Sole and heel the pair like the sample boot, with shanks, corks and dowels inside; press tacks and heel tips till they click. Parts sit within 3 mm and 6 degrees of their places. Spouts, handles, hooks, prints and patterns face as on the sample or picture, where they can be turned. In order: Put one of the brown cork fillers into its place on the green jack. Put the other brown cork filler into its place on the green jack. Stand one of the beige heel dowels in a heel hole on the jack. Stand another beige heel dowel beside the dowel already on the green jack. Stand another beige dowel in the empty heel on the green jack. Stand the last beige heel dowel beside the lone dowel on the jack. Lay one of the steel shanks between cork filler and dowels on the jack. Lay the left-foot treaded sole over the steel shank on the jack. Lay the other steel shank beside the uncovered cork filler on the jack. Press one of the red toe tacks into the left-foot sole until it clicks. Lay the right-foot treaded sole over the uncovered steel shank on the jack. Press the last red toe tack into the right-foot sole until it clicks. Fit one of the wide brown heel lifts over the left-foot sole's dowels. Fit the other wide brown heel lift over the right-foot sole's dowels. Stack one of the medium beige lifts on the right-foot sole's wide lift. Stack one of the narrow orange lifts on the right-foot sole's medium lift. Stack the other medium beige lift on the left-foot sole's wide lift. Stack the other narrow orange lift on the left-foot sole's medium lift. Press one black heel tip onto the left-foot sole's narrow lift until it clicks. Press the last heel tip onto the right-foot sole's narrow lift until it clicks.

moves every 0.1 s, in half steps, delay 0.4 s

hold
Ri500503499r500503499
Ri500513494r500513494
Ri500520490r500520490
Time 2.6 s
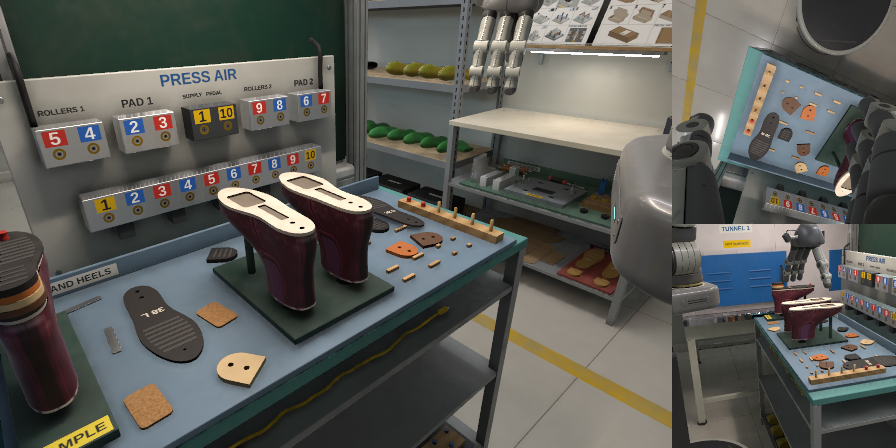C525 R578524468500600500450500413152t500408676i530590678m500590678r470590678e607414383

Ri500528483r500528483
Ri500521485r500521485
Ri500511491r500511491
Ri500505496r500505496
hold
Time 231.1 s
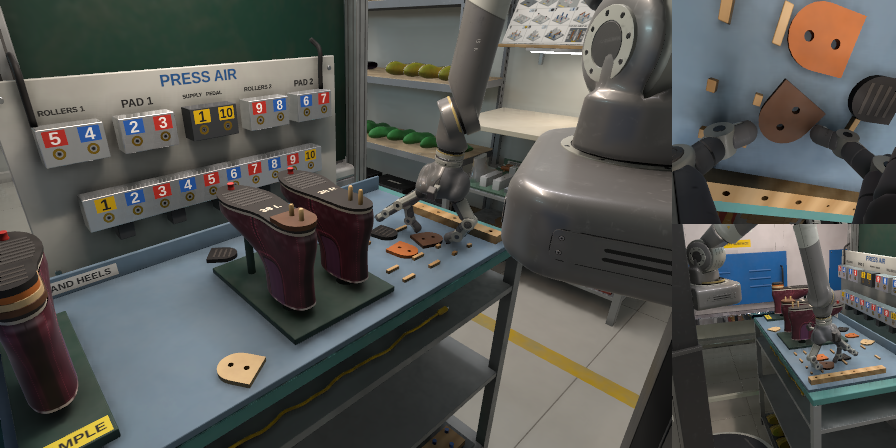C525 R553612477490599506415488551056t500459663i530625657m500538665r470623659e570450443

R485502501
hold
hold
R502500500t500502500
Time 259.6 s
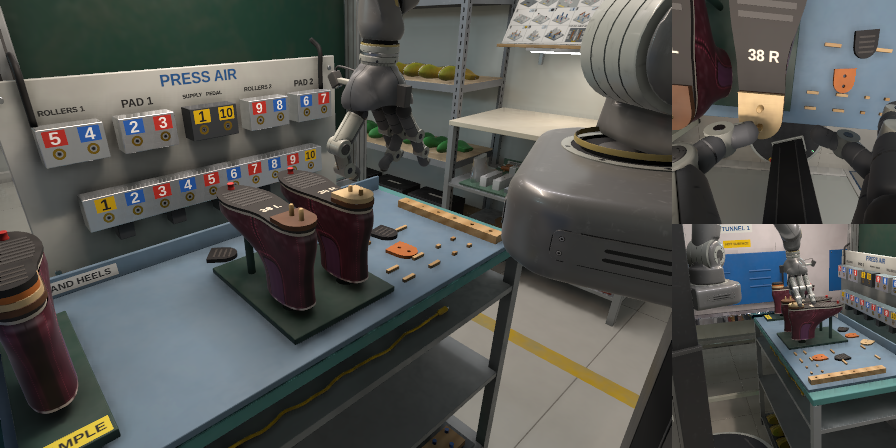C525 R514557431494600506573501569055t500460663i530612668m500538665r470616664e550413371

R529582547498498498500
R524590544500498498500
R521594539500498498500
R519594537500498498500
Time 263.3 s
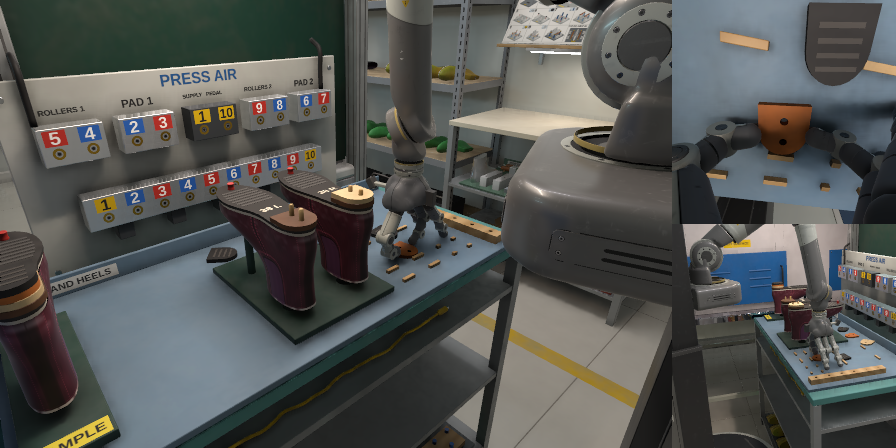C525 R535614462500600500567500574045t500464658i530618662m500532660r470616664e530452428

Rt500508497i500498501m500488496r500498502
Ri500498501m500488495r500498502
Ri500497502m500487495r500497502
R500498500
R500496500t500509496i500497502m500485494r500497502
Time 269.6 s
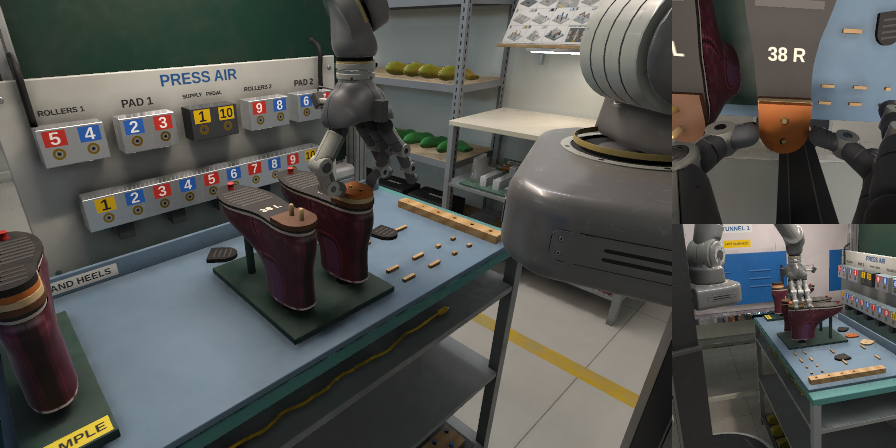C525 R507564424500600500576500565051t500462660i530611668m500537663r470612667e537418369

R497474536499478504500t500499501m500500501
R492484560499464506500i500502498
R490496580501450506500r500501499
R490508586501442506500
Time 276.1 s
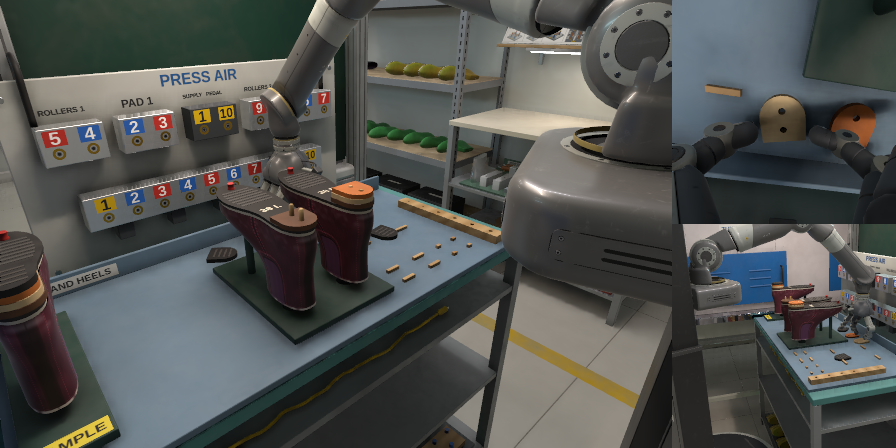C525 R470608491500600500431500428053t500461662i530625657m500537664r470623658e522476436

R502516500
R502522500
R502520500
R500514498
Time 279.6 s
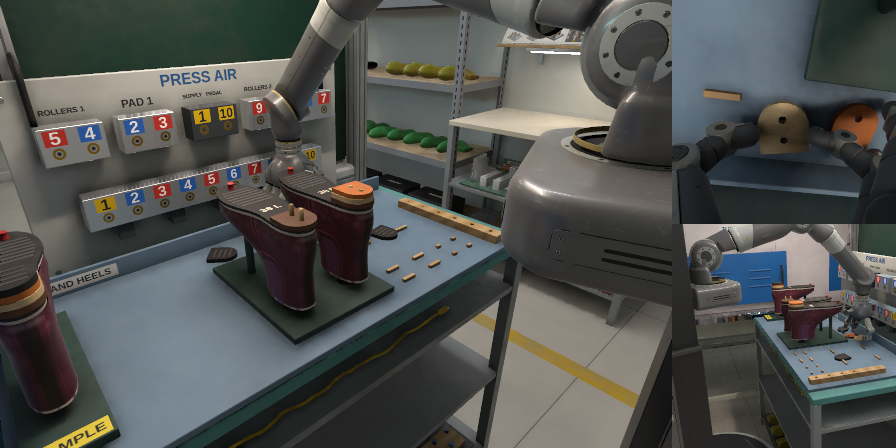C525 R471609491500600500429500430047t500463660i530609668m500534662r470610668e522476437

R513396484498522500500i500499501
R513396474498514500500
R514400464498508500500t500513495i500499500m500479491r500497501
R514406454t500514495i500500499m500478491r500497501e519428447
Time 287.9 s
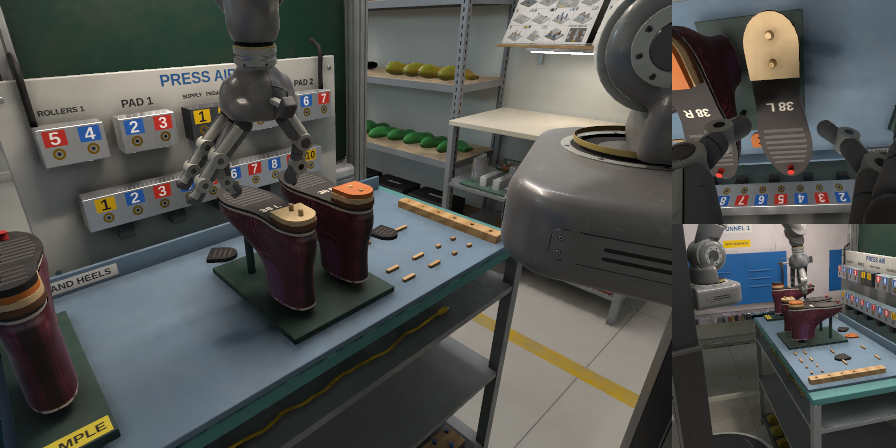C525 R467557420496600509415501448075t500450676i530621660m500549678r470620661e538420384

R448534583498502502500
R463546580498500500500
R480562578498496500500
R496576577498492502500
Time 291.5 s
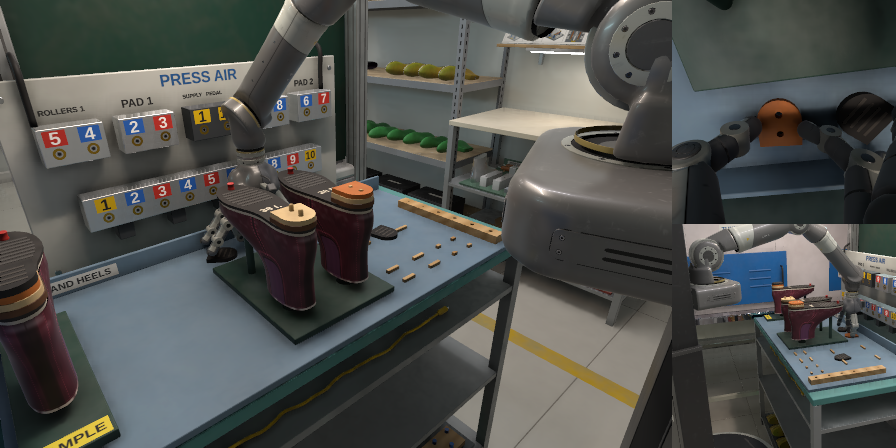C525 R452610475500600500414500449037t500465674i530616664m500525674r470615665e512478428

R493506494497498504500t500502499i500496503m500498499r500498501
R495508495497498505500m500500499r500496503
R495510497i500497502r500497502
R496514497500498502500r500497502
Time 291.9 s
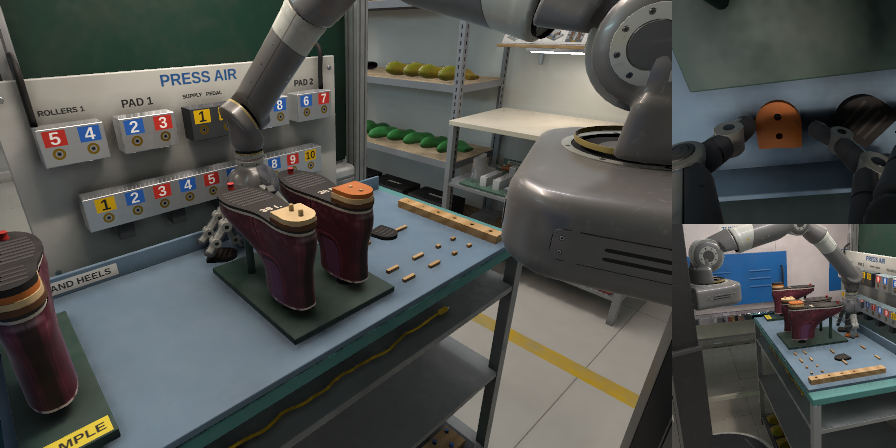C525 R452611474500600500414500449058t500456674i530620661m500537674r470620661e511479427

R498520500500498500500t500505499i500499501m500498499r500498502
R500522500t500506499i500498502m500497499r500497502
R500524500498498502500t500507498m500496498
R498524500t500507498m500496498
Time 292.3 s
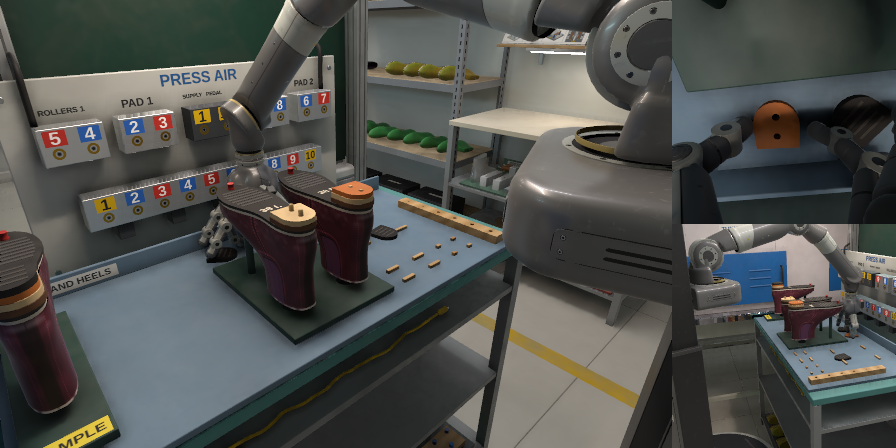C525 R451611474499600500415499448060t500454673i530616663m500537673r470617663e512478428

Rt500508498i500498502m500495498r500499501
Rt500508498i500497502m500495498r500499501
Rt500509498i500496503m500495497r500498501
R495520497t500509497i500497502m500495497r500498501
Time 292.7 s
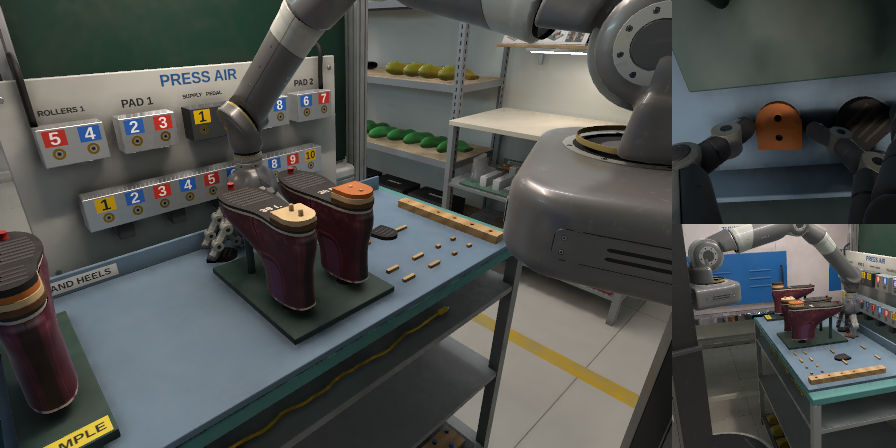C525 R452612474502600501415502448056t500456671i530616664m500535672r470614665e510480427

R496510497t500507498i500495504m500500498r500498501
R498498498499500504500t500504499i500496503m500506500r500500501
R502494500500502502500t500502499i500498502m500505500r500502499
R503494505498502500500t500501499i500499500m500503499r500503498
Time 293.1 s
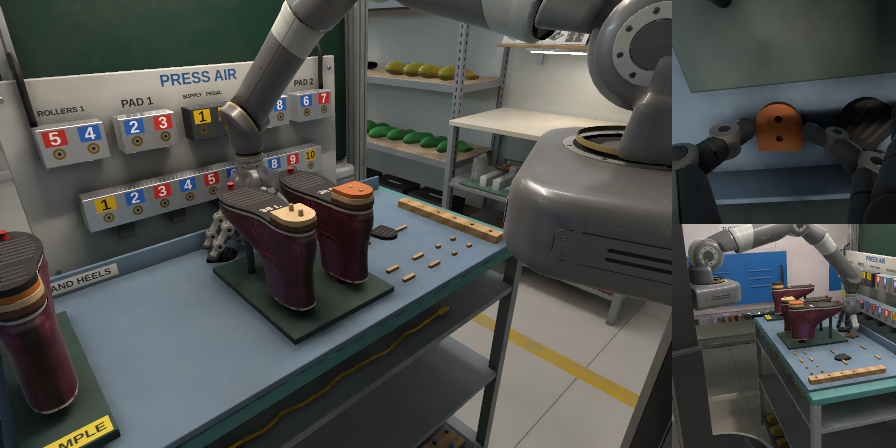C525 R452612474502600501415502448049t500457669i530617663m500529669r470613666e510480427

R503498507498502498500t500501498i500501499m500500498
R501500504498502498500t500502498i500503497m500498497r500501499
Rt500500494i500512490m500503495r500510492
Rt500504496i500511491m500496498r500507494
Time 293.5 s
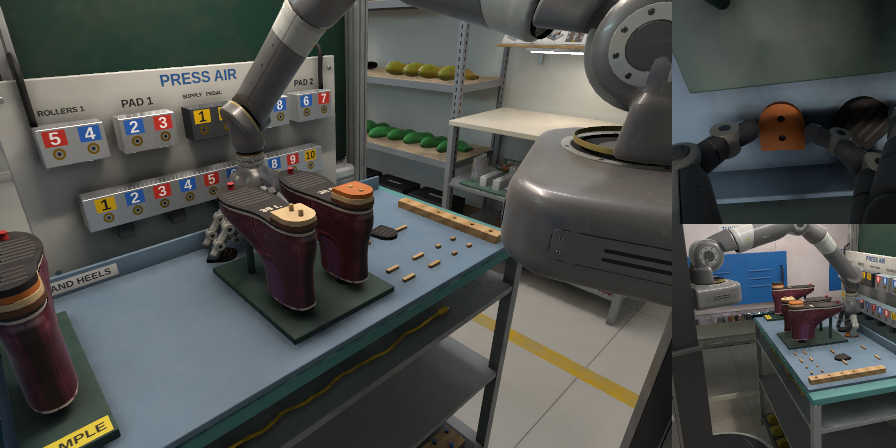C525 R452612474501600500414501448048t500461667i530615665m500533668r470614666e511479427

Rt500512493i500505496m500484494r500499500
Rt500510496i500502498m500485496r500496503
R498498500500498500500t500502500i500503498m500498499r500500501
Rt500492502i500505496m500513502r500505496
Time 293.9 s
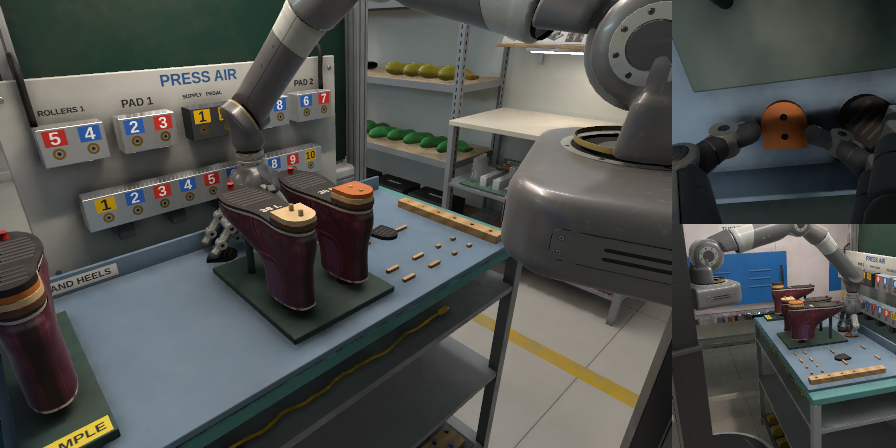C525 R453612475502600499414501449047t500463663i530617664m500533664r470620661e511480428

R498500500t500489503m500516503r500506495
R498502500t500492501i500503497
R500502500i500502498
hold
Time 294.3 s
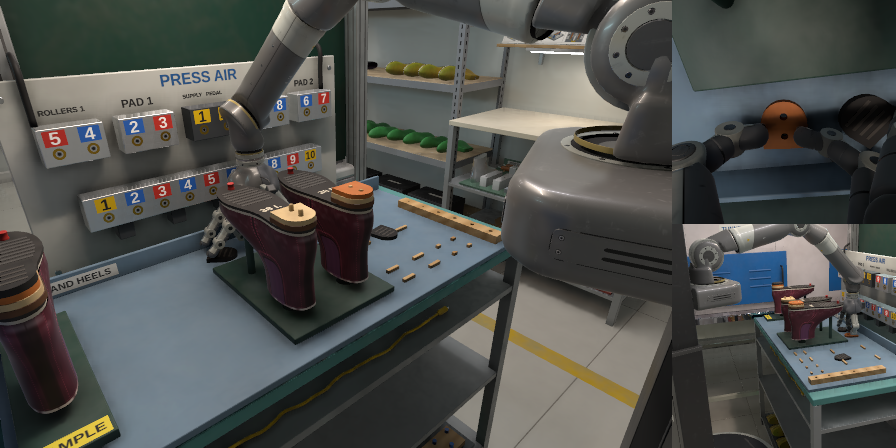C525 R452611475502600499414501449028t500471659i530620661m500522661r470620661e511480428

Rm500501500
hold
R500502500
R500508500
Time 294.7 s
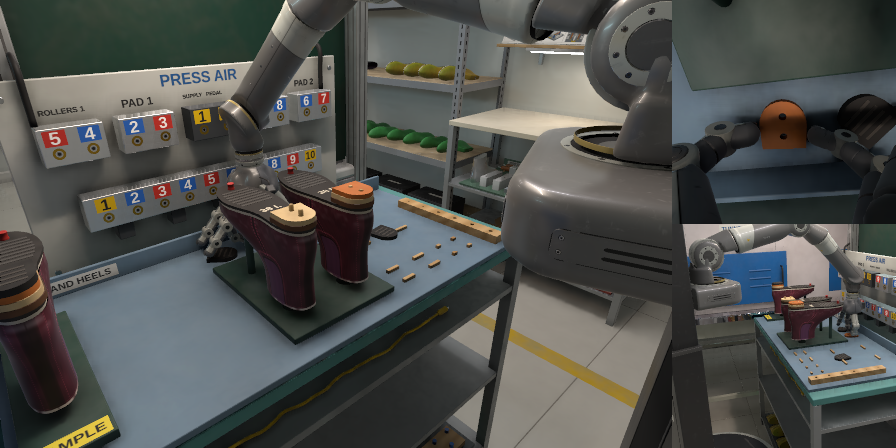C525 R452612475502600499414501449050t500462660i530624657m500536663r470624657e511480428

R500512500500498502500
R500510500
R500506500500500500500
R498504500
R500504500
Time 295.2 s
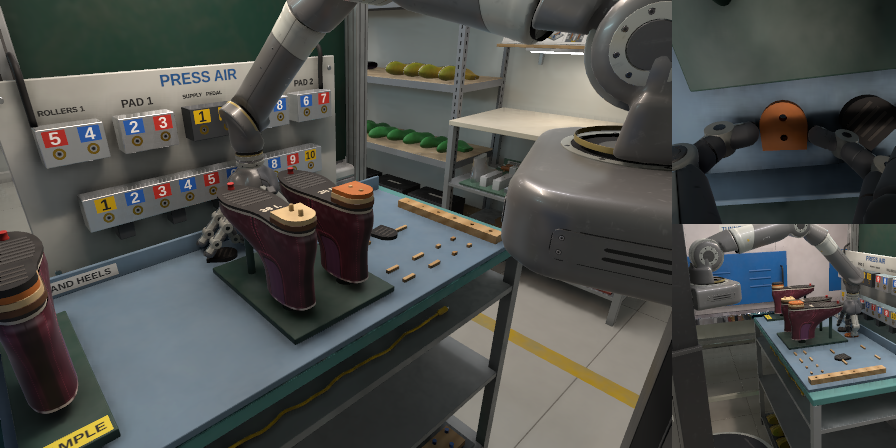C525 R452613475502600499414501448051t500462661i530624657m500536663r470624657e511481428

hold
hold
Rt500505497m500496497
Rm500490497
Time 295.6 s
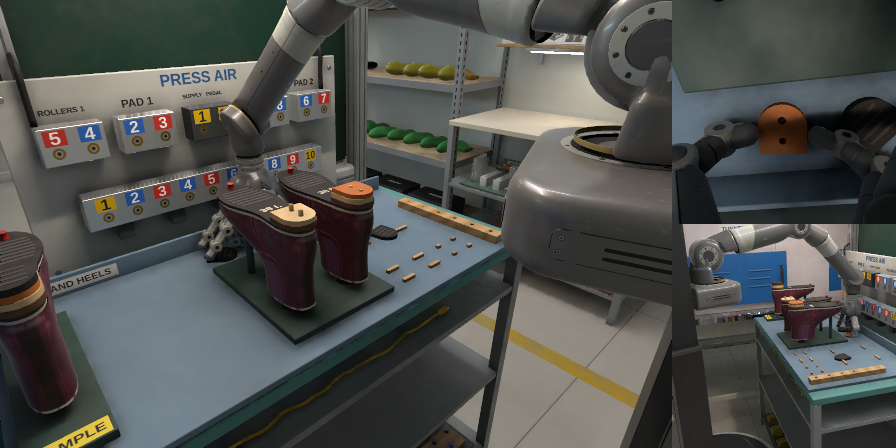C525 R452614475501600499415501448051t500461661i530625657m500536663r470624657e511482428

Rt500500499m500501500
Rt500502500i500497502m500497500r500498502
Rt500502500i500495504r500496504
Ri500495505m500497499
Ri500496504r500498502
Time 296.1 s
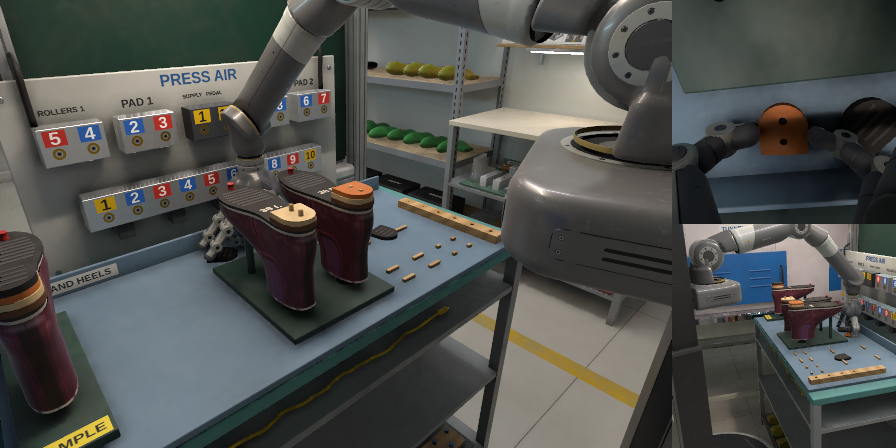C525 R452614475501600499415500448046t500464659i530625657m500533661r470624657e511482429

Rt500502499i500495504
Ri500497503
R500502500t500504498i500496503m500496497
Ri500495504r500499500
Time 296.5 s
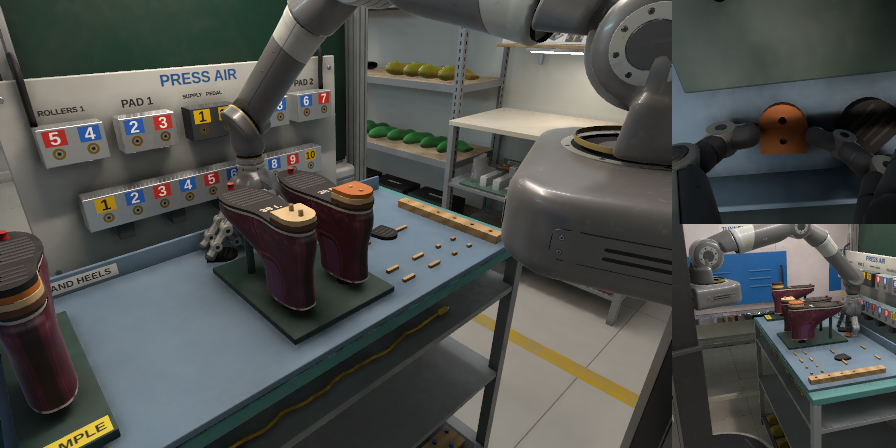C525 R452614475501600499415500448046t500464659i530623658m500533662r470621660e511482429

R500500500i500496503
Rt500504498i500495504m500494498r500499501
Rt500505498i500494504r500496503
Ri500494505m500493497r500495504
Rt500506498i500493505m500492497r500497502
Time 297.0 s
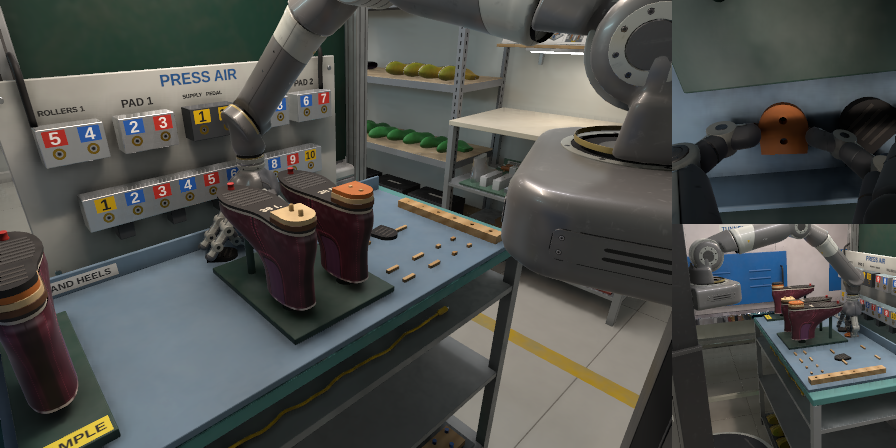C525 R452614475501600499415500448045t500464658i530622660m500533660r470620661e511482429

Ri500494505m500491497r500497502
Rt500507498i500492506m500490497r500497502
hold
R502498500t500508497m500488496r500497502
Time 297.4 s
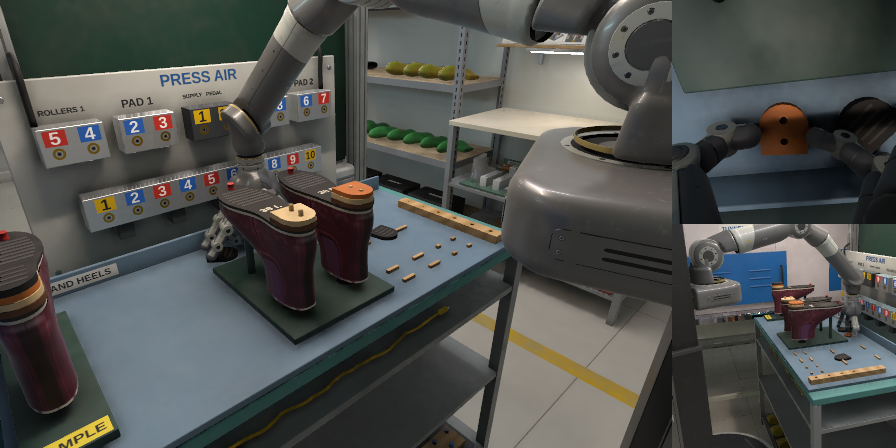C525 R452614475501600498415500448045t500465658i530621660m500533660r470616664e511482429

hold
R500498500t500508497i500492506m500486495r500497502
R500496500
R498486498t500509496i500492506m500485494r500497502
R495478495500498498500
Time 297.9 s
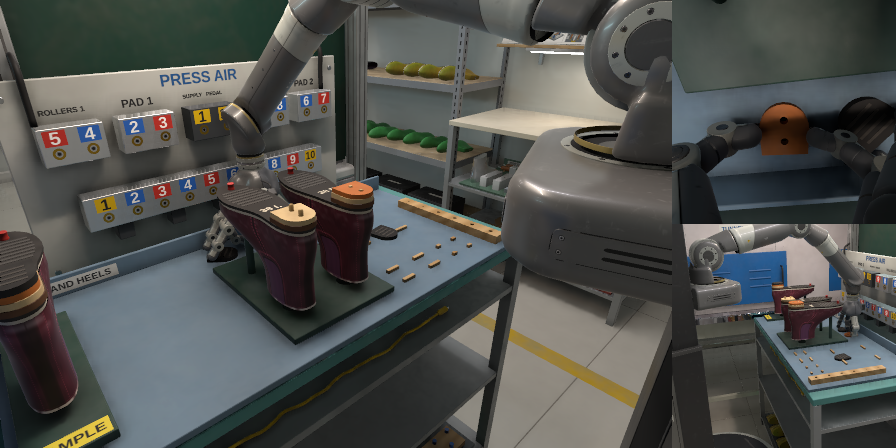C525 R452613475501600498415500448045t500465658i530618662m500533660r470613666e511481429

R488470489t500510496i500495503m500483493r500497502
R485462485500498500500
R486448481t500511496i500497501m500482493r500497502
R488432477t500512495i500497502m500481492r500497502
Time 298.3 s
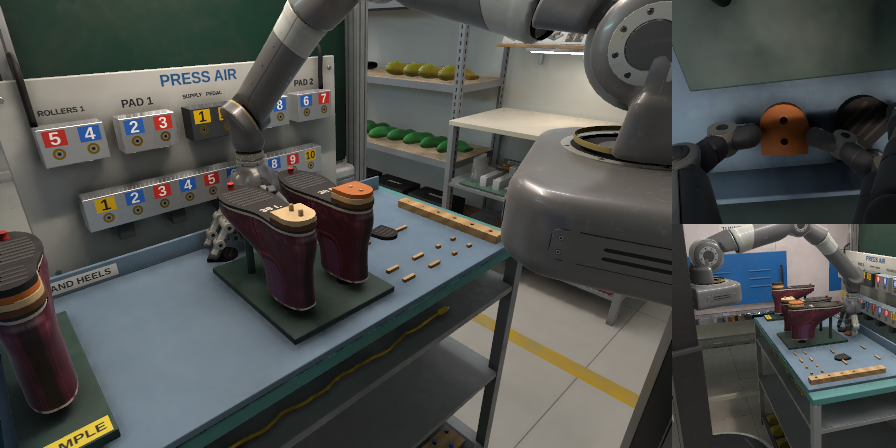C525 R452611475501600499415500448045t500465658i530612667m500533660r470610668e512480428

R488412479500504498500
R490398480500506498500t500513494i500497502m500480491r500497501
R498392481500506500500
R506392479t500514494i500497501m500478490r500498501
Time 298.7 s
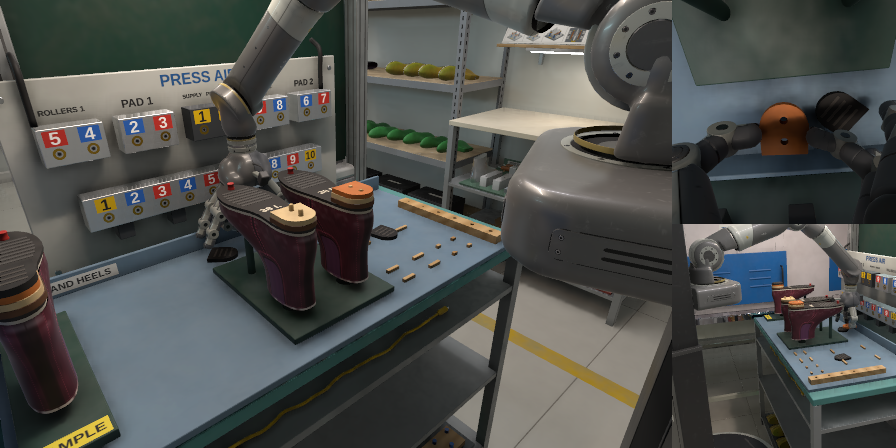C525 R449601471501600499415500447045t500465658i530607670m500533660r470607670e511474426

R514402470498504500500
R523416460t500515494i500498501m500477490r500498501
R535432440t500515493i500498501m500476489r500497502
R542446423500502500500
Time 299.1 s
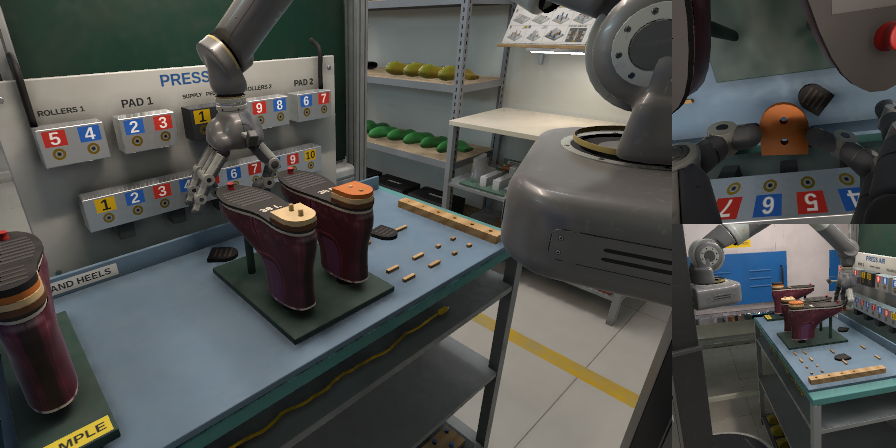C525 R448579467501600500413500450045t500465658i530604672m500533660r470604671e515459419

R549460412500500500500t500516492i500498501m500474488r500497501
R552470407i500498502r500497501
R552478405498496498500
R554480405498494498500t500518492i500497502m500472487r500498501
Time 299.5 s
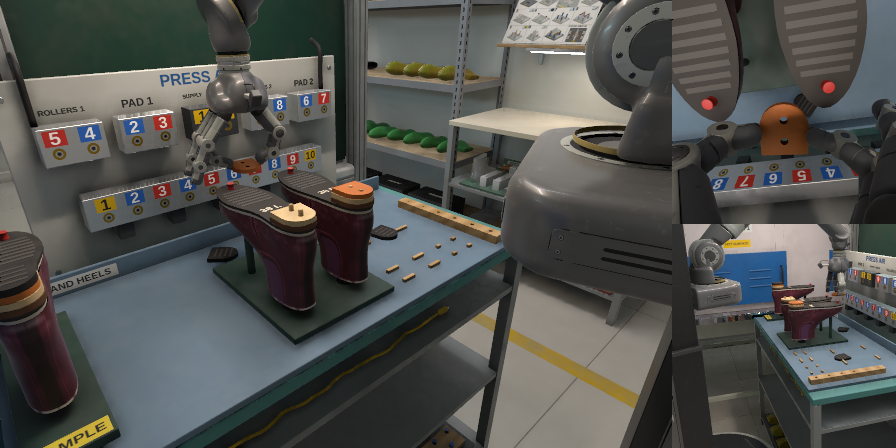C525 R454561455500600499413500451045t500465659i530601673m500533660r470602673e523442411

R556484405498492498500
R554488405500492500500t500519491m500471486r500498501
R552496407500494500500i500498500r500498501
R551504410498494498500
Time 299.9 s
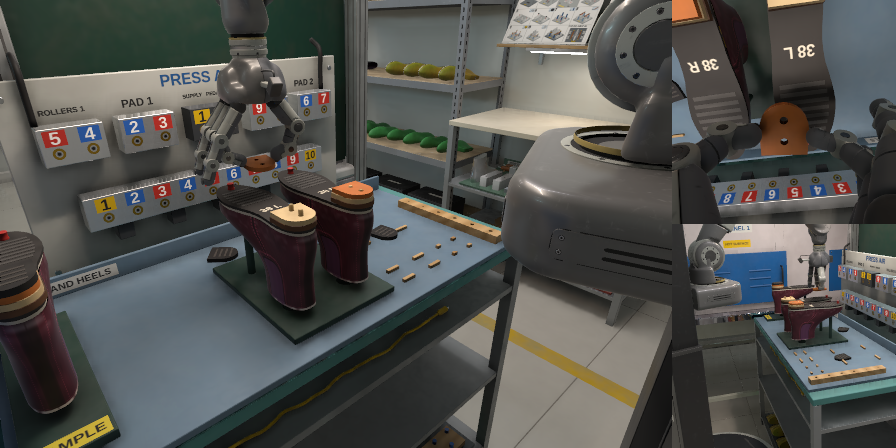C525 R465555435500600500414500450045t500465659i530600674m500533660r470599674e533427398

R541516429i500498501r500498501
R529526451498496500500
R515528475
R506524491
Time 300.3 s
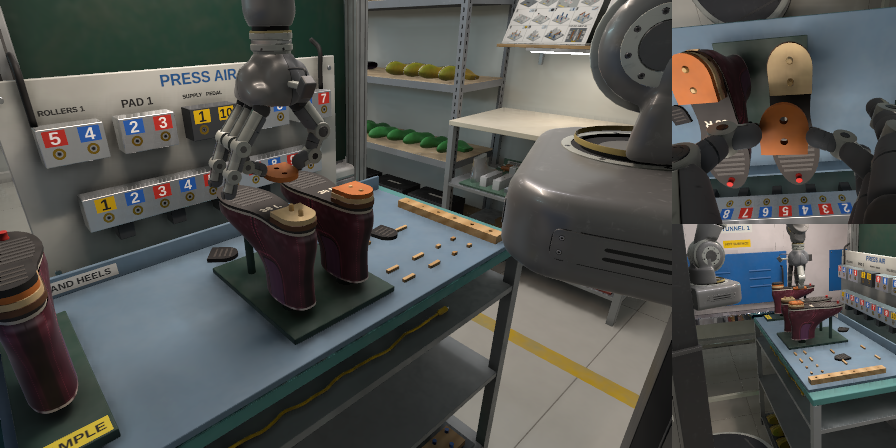C525 R478553414499600500416500445045t500465659i530596675m500533660r470597675e544418386

R500514498
hold
hold
hold
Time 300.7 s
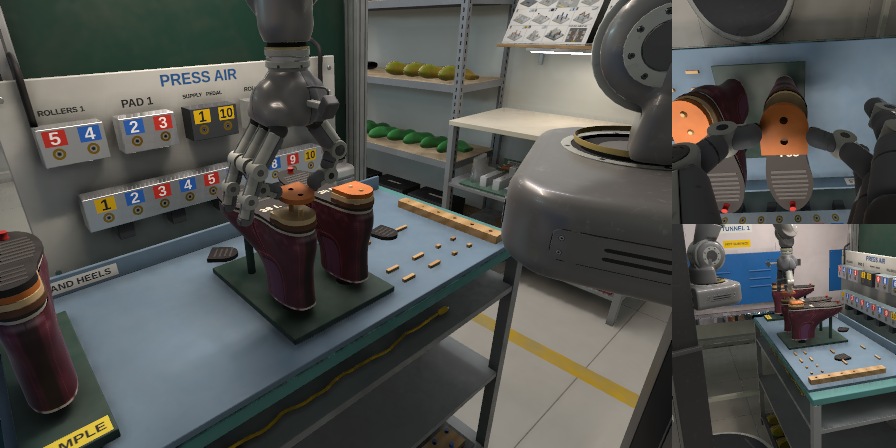C525 R483558404500600500418500443045t500465659i530595676m500533660r470595676e547416382

R500500500
R500502500495498497500
R498504500489498494500
R498506502491498494500
R500508500
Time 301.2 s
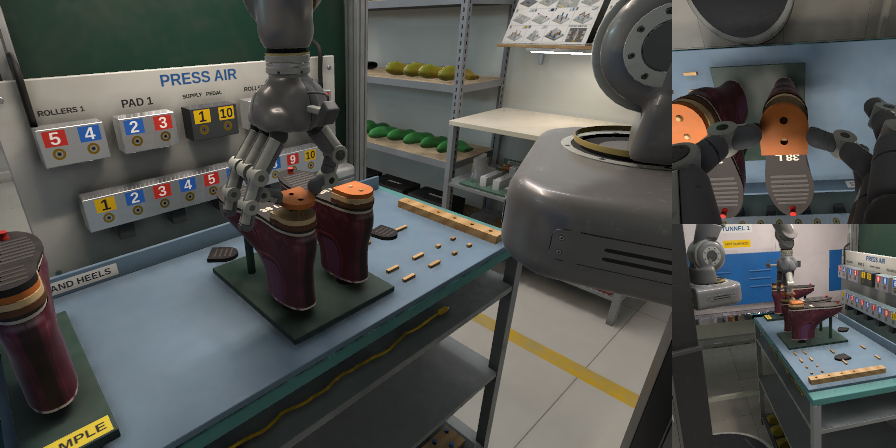C525 R483559404500600500418500443045t500465659i530595676m500533660r470595676e546416383

R500510498
R500510498
R500510500
R502512500500498500500
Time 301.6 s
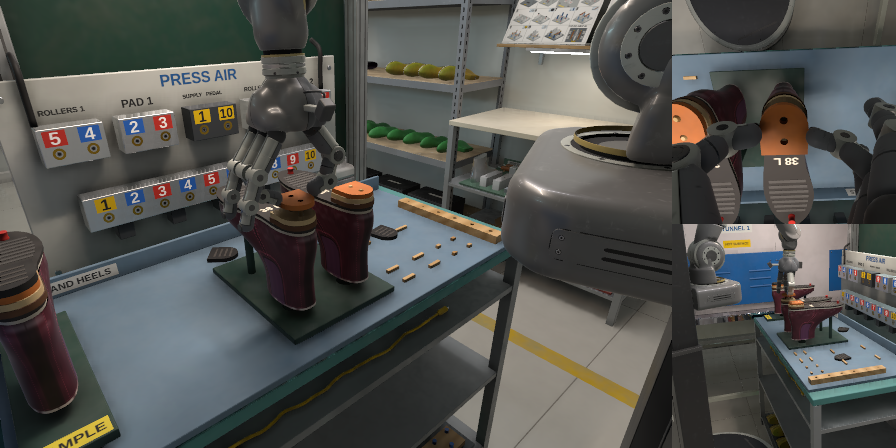C525 R483560404503600494419499442045t500465659i530595676m500533660r470595676e543418386

R502514498
R502512498500498500500
R502512498
R502514498
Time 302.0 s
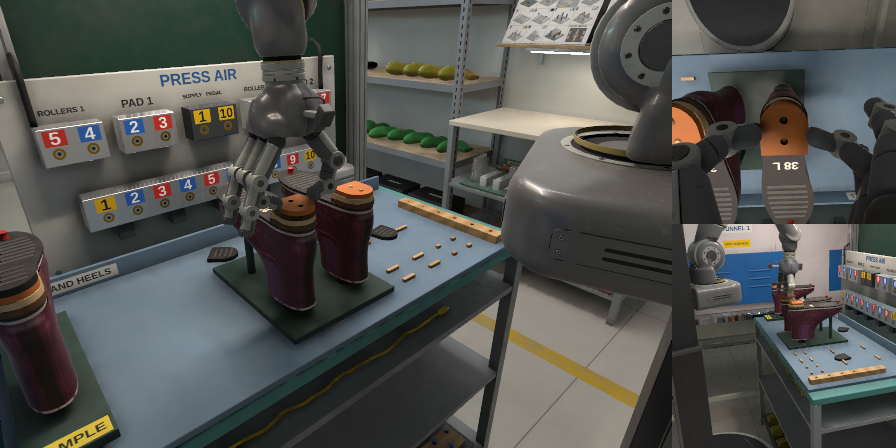C525 R483562404503600494419499442045t500465659i530595676m500533660r470595676e542419387

hold
R500500500
hold
hold
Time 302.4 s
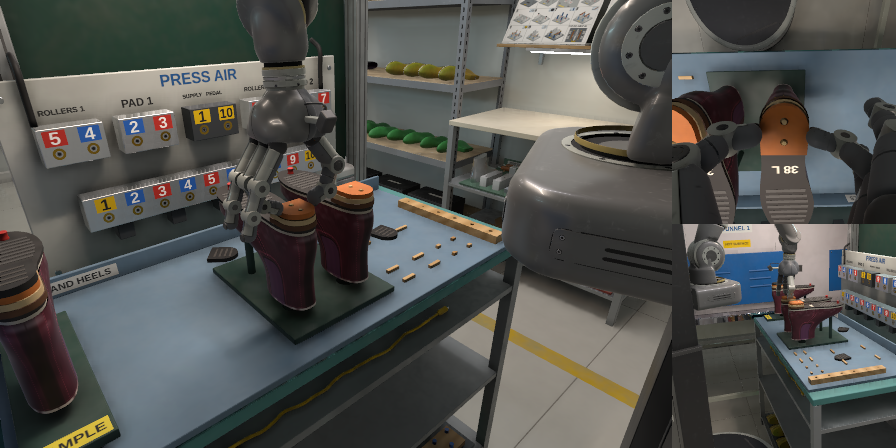C525 R483564404503600494420499441045t500465658i530595676m500533660r470595676e541419387

hold
hold
hold
Rt500510496m500485495
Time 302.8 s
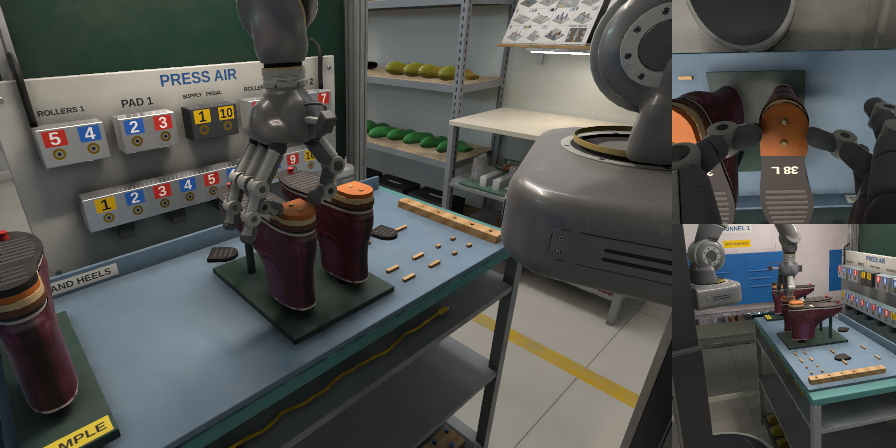C525 R483564404503600494420499441045t500465659i530595676m500533660r470595676e541419387

Rt500499500m500499500
Rt500499502m500501500
R502500500t500499503m500502501
hold
R500500500m500502501
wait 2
Rt500500499
hold
R498494500
R496480501
R483470505500496502500t500499500i500508496m500502502r500508496
R462470508500492502500i500517491m500501502r500516491
R436478515500490502500t500496506i500520487m500508513r500517490
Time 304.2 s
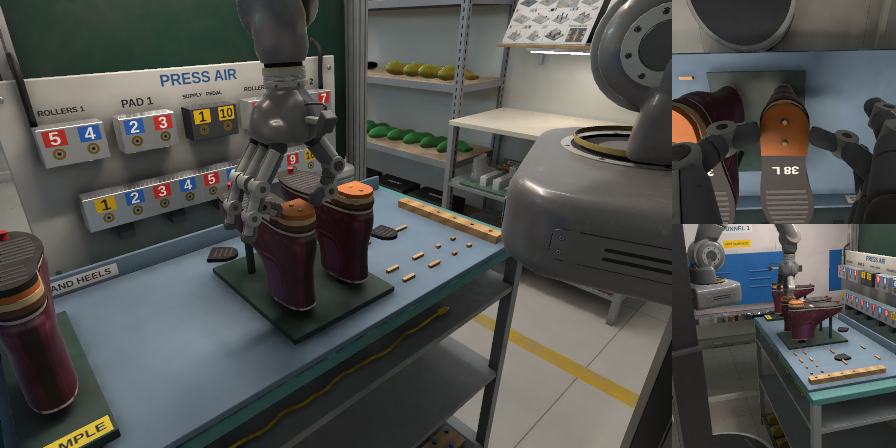C525 R483564404504600494420499441048t500464661i530595676m500535661r470595676e541419387

R412488523499486504500t500487515i500519487m500510515r500516490
R399498524499484504500m500510512r500512492
R395506525499484504500i500508493r500510492
R392514527499482506500i500504497r500507494
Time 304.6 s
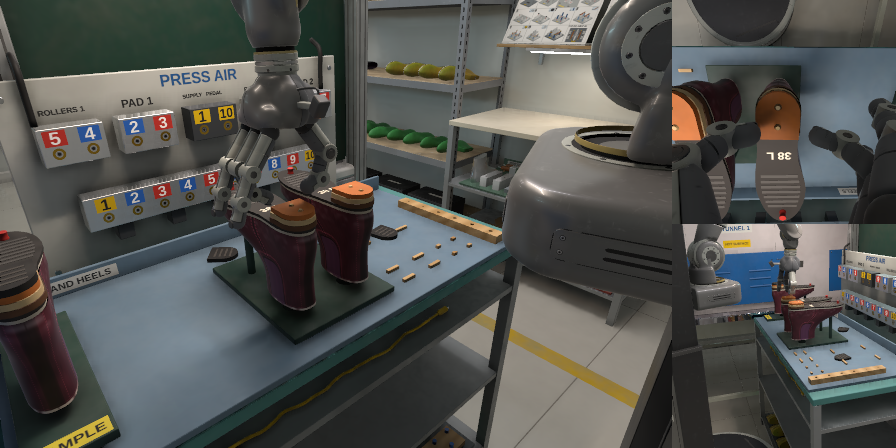C525 R479558405503600494421498438050t500463661i530603673m500537663r470602672e542419387

R394518529499482506500i500504496
R399526534499486506500i500504496
R404536537501488506500t500500499i500502498
R413548545501492506500
